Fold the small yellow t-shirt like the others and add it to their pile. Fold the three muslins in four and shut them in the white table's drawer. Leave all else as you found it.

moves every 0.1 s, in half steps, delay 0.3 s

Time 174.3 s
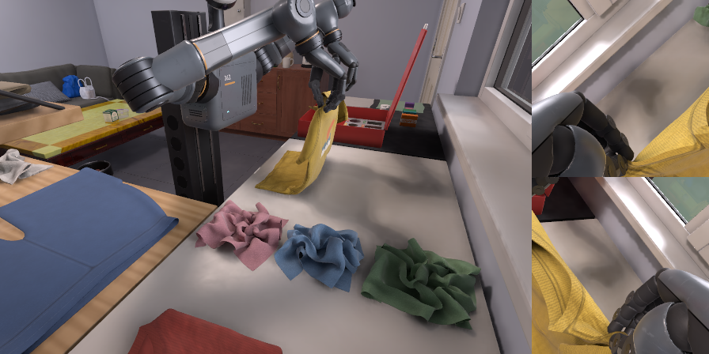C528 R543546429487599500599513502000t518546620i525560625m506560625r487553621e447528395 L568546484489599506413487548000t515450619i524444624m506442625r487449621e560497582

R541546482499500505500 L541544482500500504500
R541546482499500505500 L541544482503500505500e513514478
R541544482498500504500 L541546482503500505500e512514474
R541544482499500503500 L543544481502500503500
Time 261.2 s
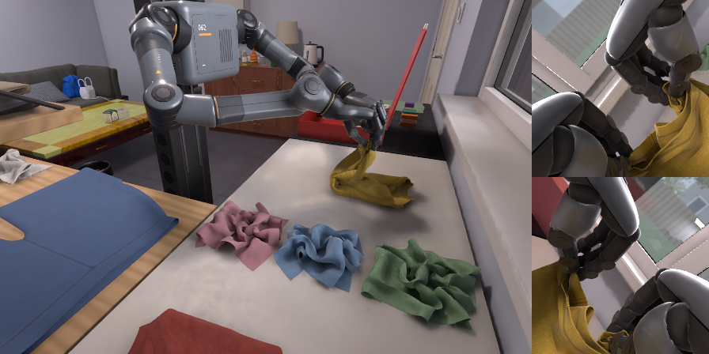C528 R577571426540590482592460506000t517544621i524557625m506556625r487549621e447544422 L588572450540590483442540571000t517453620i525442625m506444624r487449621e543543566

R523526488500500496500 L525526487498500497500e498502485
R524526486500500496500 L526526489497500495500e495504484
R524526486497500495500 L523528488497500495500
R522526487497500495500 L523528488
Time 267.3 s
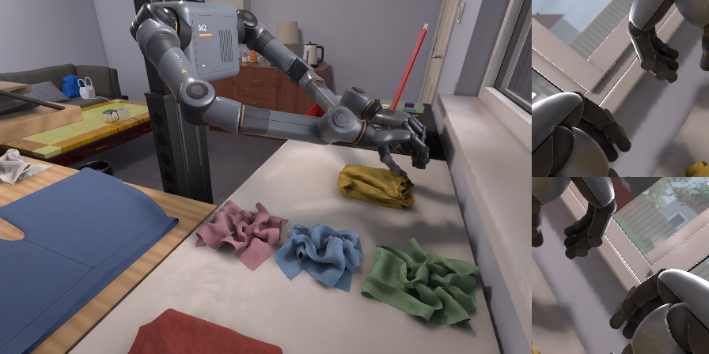C528 R594578410552583479586449509028t516525624i526569625m506569625r485570621e460543428 L610579445551583477448551569029t516476623i526430624m506431624r485430621e542543558

R425500510511494510500t501495500i500504500m500504500r500504500 L442498547499506514500t501504500i500497500m500496500r500497500
R426502509512494512500t501498500i500501500m500501500r500501500e436460457 L445498547500506516500t500503500
R424502509512494512500t500495500i500504500m500504500r500505500e439454460 L442496547500506516500t500504500i500496500m500496500r500496500
R424498509512494512500t500498500i500502500m500502500r500502499 L440496548501506513500
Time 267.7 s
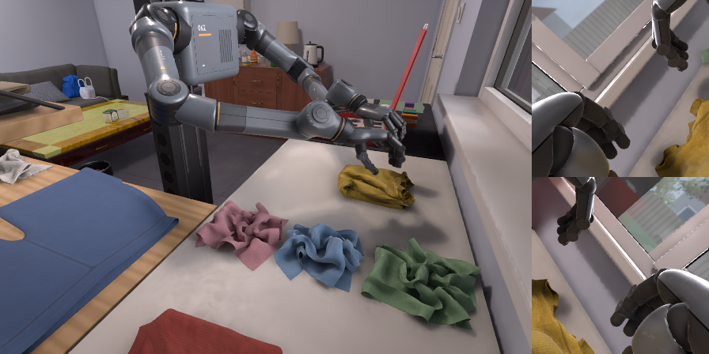C528 R577578412547587487588454509034t516521624i526572625m506572625r485572621e445539418 L596579456541588474447546571036t517479623i526427624m506427624r485427621e543544573

R425498510512494512500t500495500i500505500m500505500r500505499 L442496547501506513500t500504500i500496500m500496500r500496500
R425498508511494510500t500499500i500502500m500502500r500501500 L442496547500506516500m500498500
R425498508511494510500t500495500i500505500m500505500r500505500 L442498547500506516500t500504500i500496500m500496500r500496500
R432498508511496510500 L447498544501506513500e494482552
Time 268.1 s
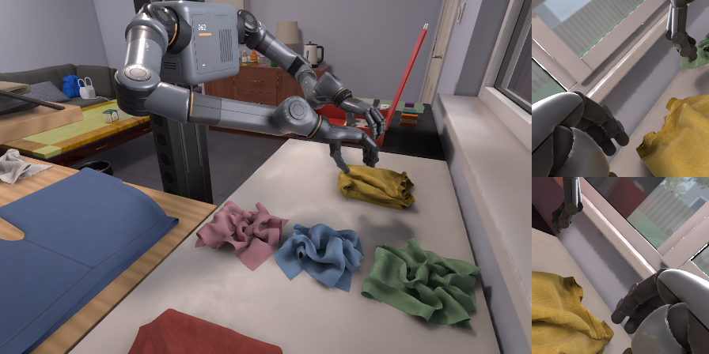C528 R561578415540592496592461509042t517518624i526576625m506576625r485576621e432530411 L583578466530591473445540574044t517483623i526423624m506423624r485423621e542542587

R459498506509498507500 L469498526501504509500e500484531
R485500502 L491500508e501492509
Le500498500
hold
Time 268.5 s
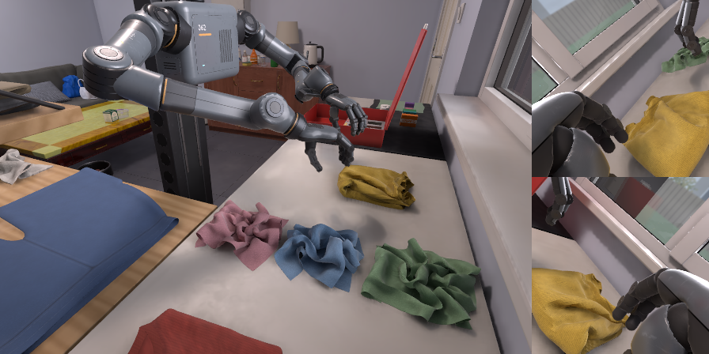C528 R547578417534594503593466510051t517513624i527580625m506581625r484581621e422521407 L572578475520594472445535576051t517487623i527419624m506419624r484419621e541539597

hold
L498498501
R501498502
R503498501
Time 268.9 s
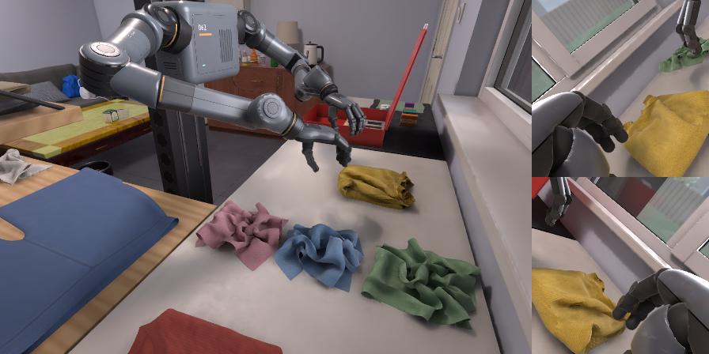C528 R547578417534594504594466510051t517513624i527581625m506581625r484581621e421520407 L572578475520594472444534576051t517487623i527419624m506419624r484419621e541539597

hold
hold
hold
R507510512500512500500t500499500i500501500m500501500r500501500 L500510493499504498500t500502500i500499500m500499500r500499500
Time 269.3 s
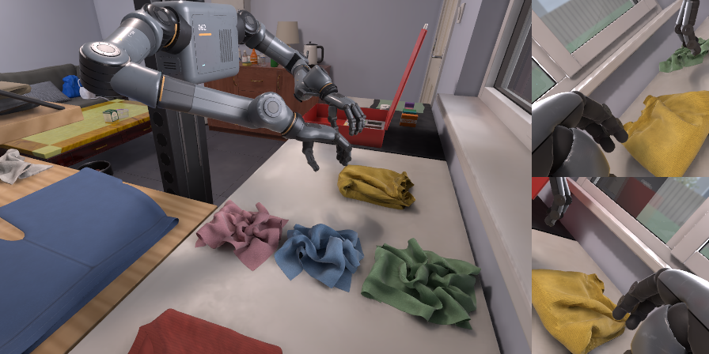C528 R547578417534594504594466510051t517513624i527581625m506581625r484581621e422520407 L572578475520594472444534576051t517487623i527419624m506419624r484419621e541539597

R517520520499524498500t500498500i500502500m500502500 L502522485499508498500i500498500m500498500r500498500
R520524521499532498500r500501500 L504528484497508499500
R520522521499532498500t500498500i500502500m500502500r500502500 L503524482497508499500t500502500i500498500r500498500
R520524521498532497500 L501524483499510498500m500499500
R520524521498532497500t500498500i500502500m500502500r500502500e521572550 L501524483499510498500t500502500i500498500m500498500r500498500
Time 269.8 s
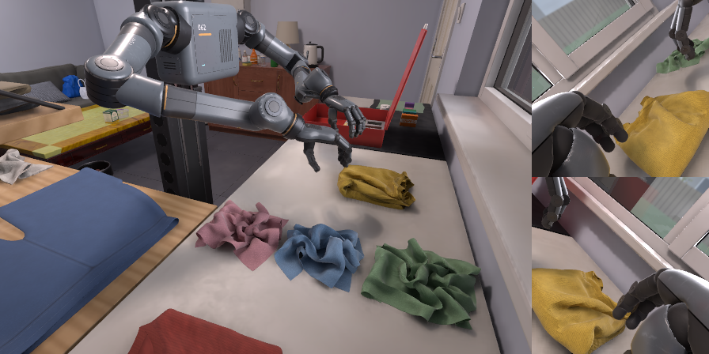C528 R549580420534594500594466499054t517512624i527582625m506582625r484582621e422535413 L573581472519594471448535578054t517488623i527418624m506418624r484418621e541541595

R521524523499532498500i500501500m500501500 L501526483497508499500
R521524523497532499500t500498500i500502500m500502500r500502500 L501524483497508499500t500502500r500498500
R521522523497532499500i500501500m500501500 L502524485499510498500m500499500
R520522521499530498500 L502524485499508498500
